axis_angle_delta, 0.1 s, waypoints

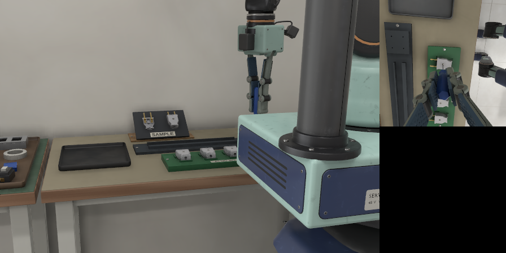R 420 -12 985, -1 -2 -100, -95 -31 1, 16. Base. Camera -486 393 1179, 94 -24 -25, -25 -97 1

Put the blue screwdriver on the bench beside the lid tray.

position: 0.0 0.0 -0.1; rotation: -0.20 0.09 -0.97 0.9; gripper: 0.0
base: 0.0 0.0 0.0
